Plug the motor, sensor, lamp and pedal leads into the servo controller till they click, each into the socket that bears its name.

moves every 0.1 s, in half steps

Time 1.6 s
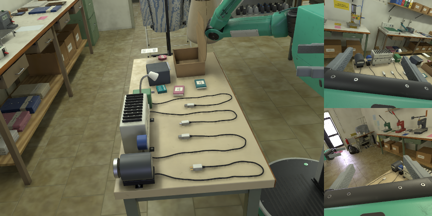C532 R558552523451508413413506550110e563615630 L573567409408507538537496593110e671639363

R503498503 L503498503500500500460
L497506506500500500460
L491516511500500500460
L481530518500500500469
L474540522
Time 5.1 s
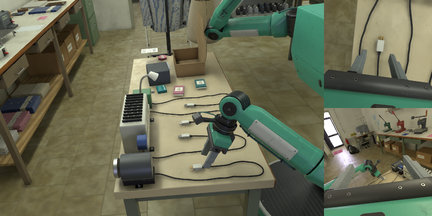C532 R558552523451508413413506550110e562615630 L522659428461592500500500600050e613644379

hold
hold
hold
L503496500
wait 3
Le497486494
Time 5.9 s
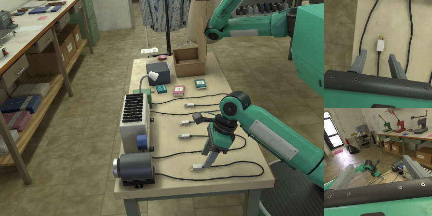C532 R558552523451508413413506550110e562615630 L522658428461592500500500600050e614644379

Le500464480
Le502448473
Le500444475
Le498442477
Le499444479
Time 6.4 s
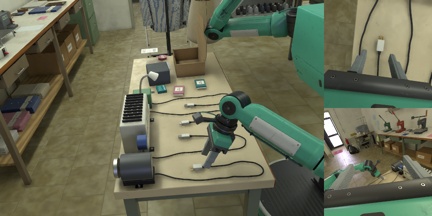C532 R558552523451508413413506550110e563615630 L522658428461592500500500600050e614632373

Le497454486
hold
hold
hold
L482524507500496500481
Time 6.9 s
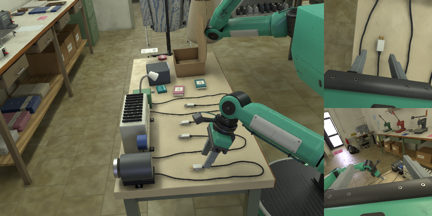C532 R558552523451508413413506550110e562615630 L522658428461592500500500600049e614626370

L466546511500492500500
L470546509500494500500
L483528503
L496512499
hold
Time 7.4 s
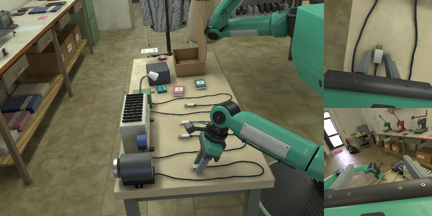C532 R558552523451508413413506550110e562614630 L516667429461592498496500600031e610630374

hold
L501502501500500500469
hold
hold
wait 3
L498486510
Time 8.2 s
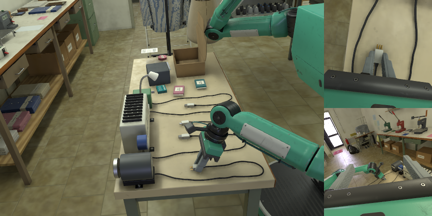C532 R558552523451508413413506550110e563615630 L516667429461592498496500600017e610630374

L493472524
L479464548
L471466567
L462468587500502500500
L457476594
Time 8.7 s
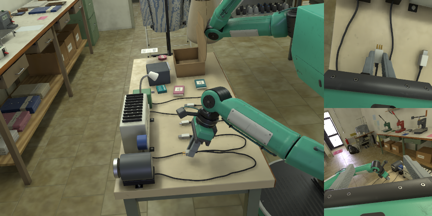C532 R558552523451508413413506550110e562615630 L510660443461592499497500600017e598630383

L453482598499502501500
L450484598
L452488594500502500500
L452490588501502501500
L456494570
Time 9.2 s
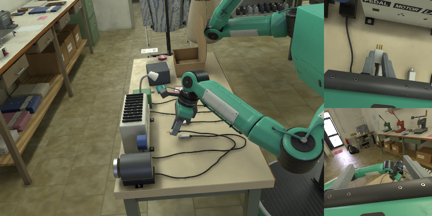C532 R558552524451508413413506550110e562614630 L497657468461592499498500600017e580629403

L461498552
L470498526
L476498507
L487496498
L497498497500502500500
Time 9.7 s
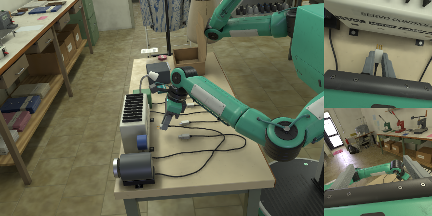C532 R558552524451508413413506550110e562614630 L489657476461592499498500600017e575627412

hold
hold
L490498498500498500500
L480496497500496500500
L475496497500496500500
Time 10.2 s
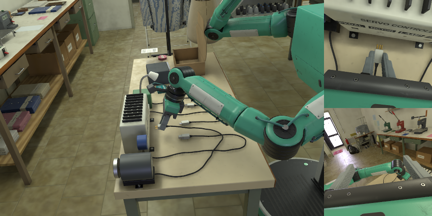C532 R558552524451508413413506550110e562614630 L487657475461592499498500600017e574626414

L475498494
L477498497500498503500
L482496498
L482496498
L484496498500500500500
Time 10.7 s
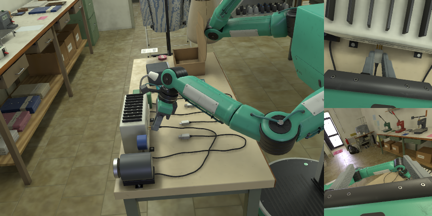C532 R558552524451508413413506550110e562614630 L480656475460592498496500600017e572625417

L490498498
hold
hold
L490498498
L483500497
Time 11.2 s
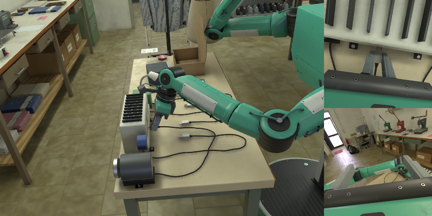C532 R558552523451508413413506550110e563615630 L480656475462592498496500600017e572624418

L479500498
L476500498
L480500497
L486500497
L496500499
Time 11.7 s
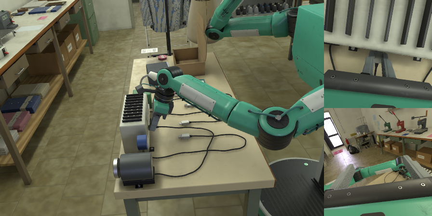C532 R559552523451508413413506550110e563615630 L478656474462593498496500600017e571624420

L504500499
L507500499
hold
L506498500
hold
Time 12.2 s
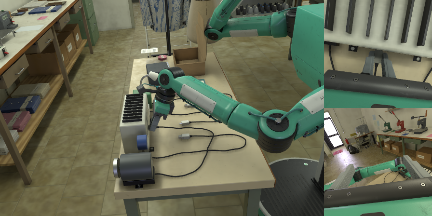C532 R558552524451508413413506550110e562614630 L478656474460592498496500600017e571624418

L506498500501500499514
hold
hold
hold
L504498499
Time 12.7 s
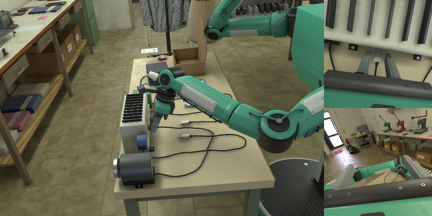C532 R558552524451508413413506550110e562614630 L479656474461592499496500600031e572624418

L511490500
L524480499499500501500
L545474498499502504500
L567478497500502508500
L582490496500504511500
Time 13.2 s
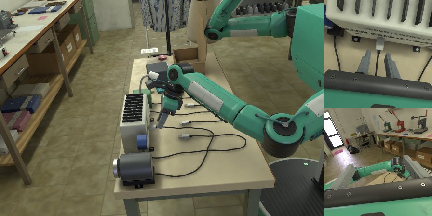C532 R558552524451508413413506550110e562614630 L487652474458591499497500600031e575625411

L589500494500504514500
L585510496501504513500
L575516497501504510500
L555518497500504508500
L537518498
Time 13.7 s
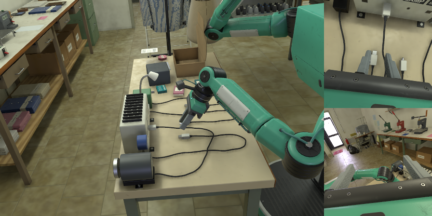C532 R558552523451508413413506550110e563615630 L507655473448585500501500600031e585631398

L518510499
L507504499500500500500
hold
hold
L516506496500498500494
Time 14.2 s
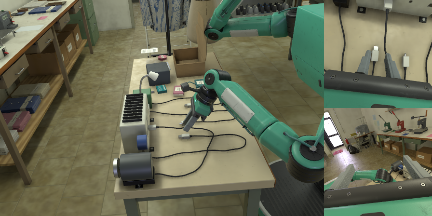C532 R558552524451508413413506550110e562615630 L509657473447585501501500600031e587632397

L526516495500496500500
L511534495500496500500
L490546496500496500500
L483542497
L487524498
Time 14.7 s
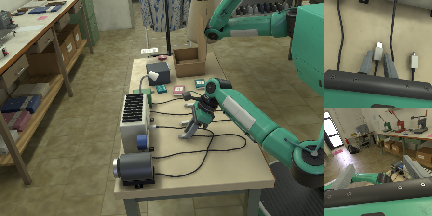C532 R558552523451508413413506550110e562615630 L510666472447585499498500600025e589636396

L494508500
hold
hold
L503498500500500500475
hold
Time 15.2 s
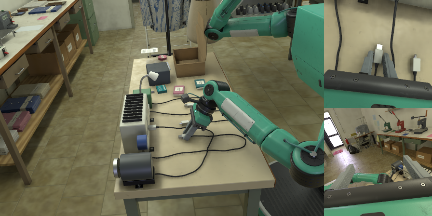C532 R558552523451508413413506550110e562615630 L509667472447585499498500600017e589637397

hold
hold
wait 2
L503482500
L501462501
L500438503
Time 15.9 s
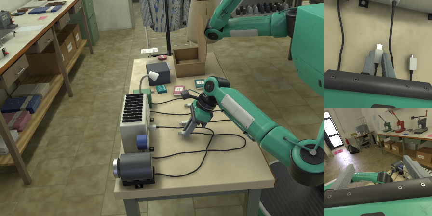C532 R558552523451508413413506550110e562615630 L509662472447585499498500600017e588636397

L496426510500498500500
L481436538
L464454566
L455478583
L452496585
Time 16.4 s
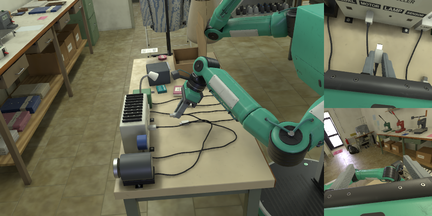C532 R558552524451508413413506550110e562614630 L501650486448585498497500600017e577629409

L452510583
L453518576500498503500
L458524557
L465526536
L470518515
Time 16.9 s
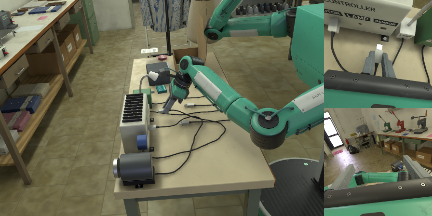C532 R558552524451508413413506550110e562614630 L489656502447585497496500600017e570629427

L477506502
L486498497
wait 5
L503498497
hold
hold
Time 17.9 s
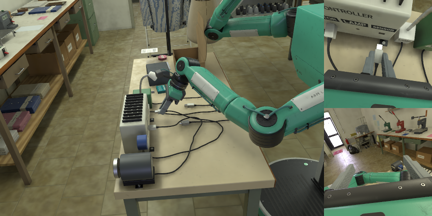C532 R558552524451508413413506550110e562614630 L486656502447585498496500600017e569629429

hold
L487496498
L473496498
L473496498
L479498498
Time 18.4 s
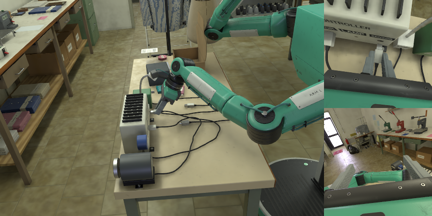C532 R558552524451508413413506550110e562614630 L482656502447585498496500600017e568627431

L483496497
L486496497
L490496498
hold
hold
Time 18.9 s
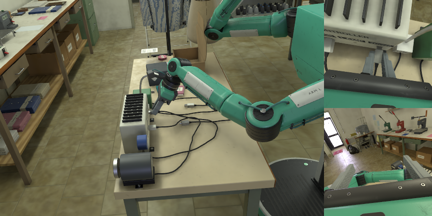C532 R558552524451508413413506550110e562614630 L479656502447585498496500600017e567626433

hold
L492498497
L483498497
L480498497
L480498497
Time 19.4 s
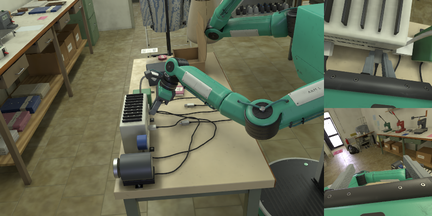C532 R559552524451508413413506550110e563615630 L477656502448585498496500600017e567626435

L485498495
L487498496
L496498496
L506498497
L509498497
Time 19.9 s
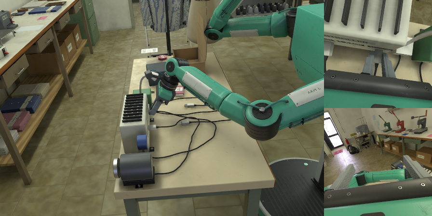C532 R558552524451508413413507550110e563615630 L477656502447585498496500600017e567626434

hold
hold
L507498499500500500514
hold
hold
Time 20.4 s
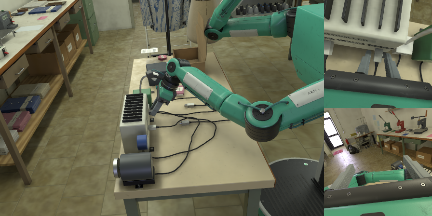C532 R558552524451508413413506550110e562614630 L478656502446584498496500600031e567626433

L503496497
L503496497
L513488499
L527478496500500497500
L551476492500498494500
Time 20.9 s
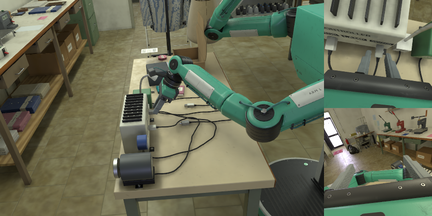C532 R558552524451508413413506550110e562614630 L480654501447585498496500600031e567626432

L571482487500496492500
L588494482502496487500
L597504479502496487500
L594512479502496487500
L582518482500496489500
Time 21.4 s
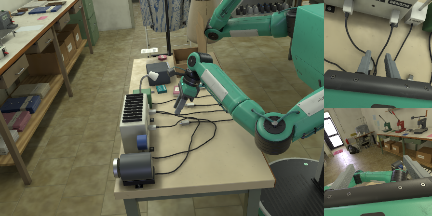C532 R558552524451508413413506550110e562615630 L504654496456590497492500600031e572629422

L561520485500498489500
L541520491500498492500
L520512495
hold
L503498500
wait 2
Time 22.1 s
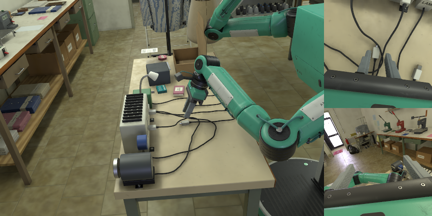C532 R558552524451508413413506550110e562615630 L511657495460592496491500600031e574632418

hold
L519514490500496500494
L534530481500492500500
L536536482
L524532488
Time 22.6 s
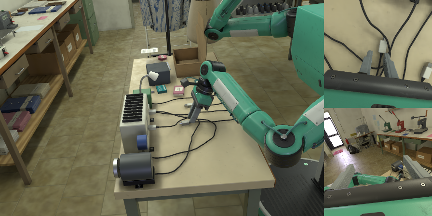C532 R558552523451508413413506550110e562615630 L516663492460592495488500599025e577636415

L513528496
L506522500500498500500
L501512504
L500508506
L500506514
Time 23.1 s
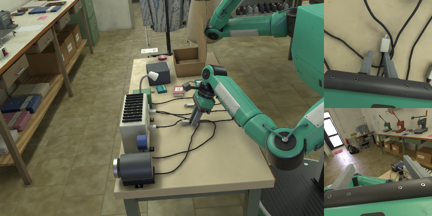C532 R558552523451508413413506550110e562615630 L517666492460592494487500599024e578638414

L498506521
L500506520
hold
L501506504
hold
L503504503
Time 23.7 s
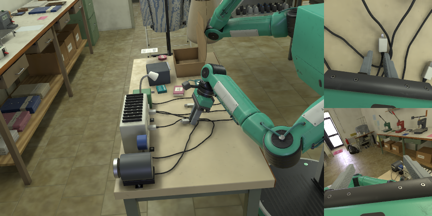C532 R558552523451508413413506550110e562615630 L517666495460592494487500599024e577638417

L503494500
L503482497
L494476491
R504498499 L485476484
L472488480
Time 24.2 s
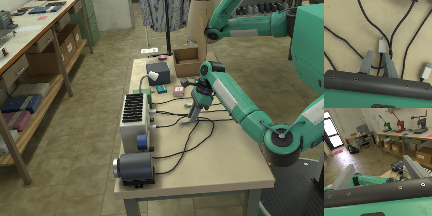C532 R558552524451508413413506550110e563615630 L516663494460592495487500599025e576636416

L468500481
L476506487
L489506494
L499506499
L501506499
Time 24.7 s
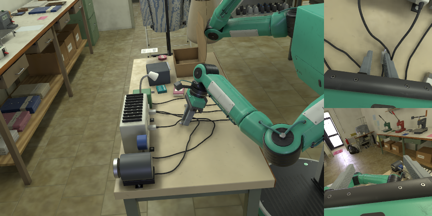C532 R558552524451508413413506550110e562615630 L510664490461592495487500599025e576635415

L504504490
L507504482
L510504473
L510504470
L509500478
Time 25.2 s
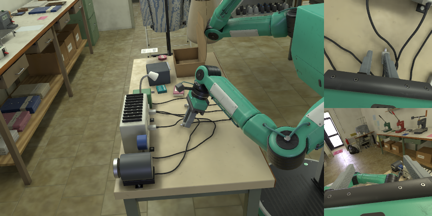C532 R558552524451508413413506550110e563615630 L511664486460592495487500599025e579636411

L507492490499500499505
L514484514
L521478533
L518484527
hold
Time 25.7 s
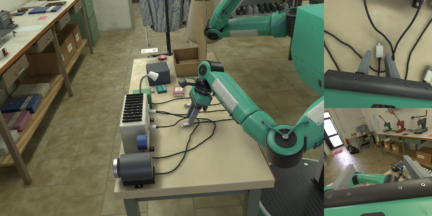C532 R558552524451508413413506550110e562615630 L514661490461592495487500599030e577635413

hold
L503498497
hold
hold
hold
L496510501501490501495
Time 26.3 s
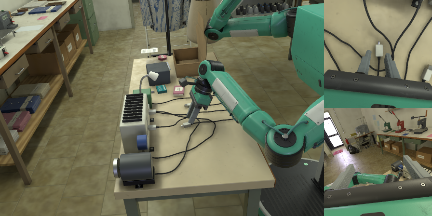C532 R558552524451508413413506550110e562615630 L514660490461592495487500599030e577634414

L493520504501480501500
L491526503500478500500
L492526500500482500500
L492520497500490500500
L496512496500496500500
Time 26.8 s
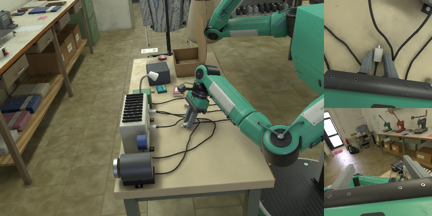C532 R558552524451508413413506550110e562615630 L512667490462592489472500596025e577638417

L499504499
hold
hold
L501500499500500500475
hold
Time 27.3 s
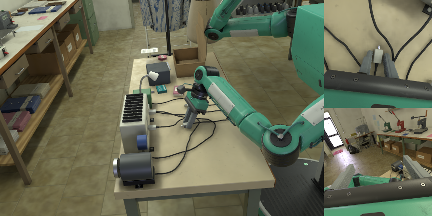C532 R558552524451508413413506550110e563615630 L511667490462592489472500596018e576638418

hold
hold
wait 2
L501484499500502500500
L497464497500504500500
L483440497500512500500
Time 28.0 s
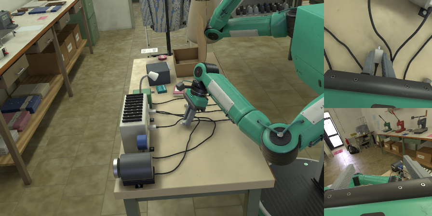C532 R558552524451508413413506550110e563615630 L511663490462592490474500596017e576636417

L465436495500520500500
L436452492500524500500
L418480490501524501500
L422502492501522501500
L438508496500516503500
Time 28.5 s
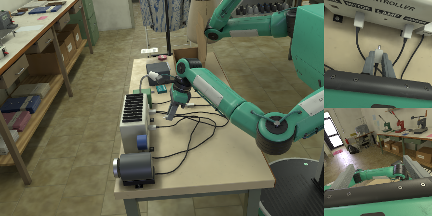C532 R558552524451508413413506550110e562615630 L494655489461592497492500600017e572628420

L459506498500508503500
L473502498
L486500497
L496498499500500500500
hold
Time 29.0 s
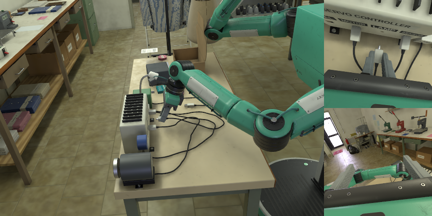C532 R558552524451508413413506550110e562615630 L487656488460592499496500600017e571627422

hold
L483498497
L466498497
L468498498
L479498498
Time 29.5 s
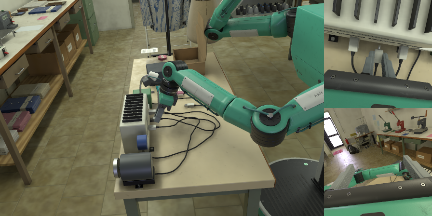C532 R558552524451508413413506550110e562615630 L481657488460592498496500600017e569625425

L483498497
L484498498
L492498500
hold
hold
L489498497
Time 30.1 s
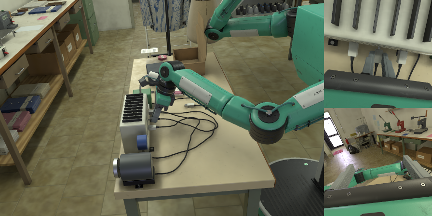C532 R558552524451508413413506550110e563615630 L479656488461592498496500600017e568624427

L483498497
L480498497
L477498497
L483498497
L486498497
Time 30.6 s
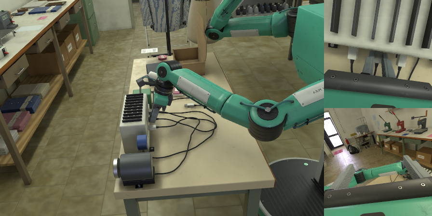C532 R559552524451508413413506550110e563615630 L478656488462593498496500600017e567623430

L496498499
L506498497
L509498497
hold
hold
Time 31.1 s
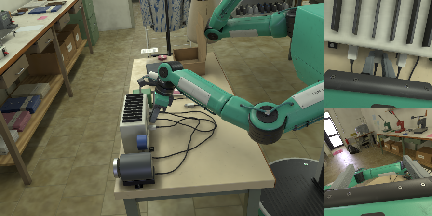C532 R557552524451508413413507550110e562615630 L478657488460592499496500600017e568624427

hold
L507498499500500500514
hold
hold
hold
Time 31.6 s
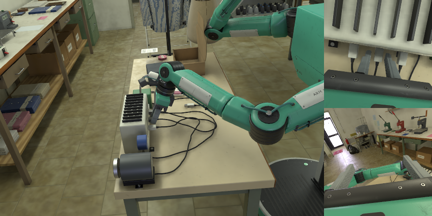C532 R558552524451508413413506550110e562614630 L479656488460592499496500600031e568624427

L503496500
L514486503
L528476506
L549468519500502500500
L564468535500504500500
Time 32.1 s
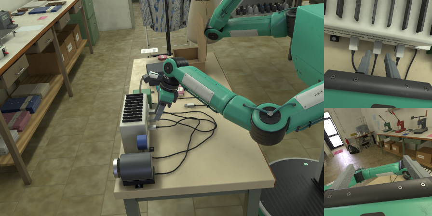C532 R558552524451508413413506550110e563615630 L484653490460592499497500600031e569623425

L577476551500506500500
L585488562499506499500
L586498572499508499500e498520521
L585506576500508497500
L582512576501506499500
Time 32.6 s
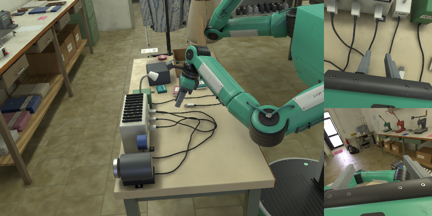C532 R558552524451508413413506550110e562615630 L505650507460592501503500600031e569627428

L579516576501508499500
L571520570500508500500
L561522560500506500500
L546520547501504499500
L531518532
